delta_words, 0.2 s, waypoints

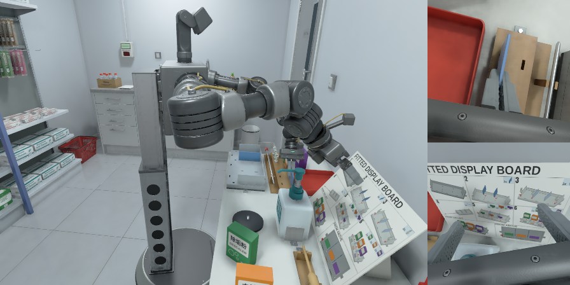R 366 316 589, 69 72 10, 14 0 -99, 110. L 380 573 1005, -6 87 -48, -99 0 12, 3. Base. Camera 607, 0 38 93, 100 -1 0

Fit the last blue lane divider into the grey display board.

R right 0 L up 8 close 3 B500500500
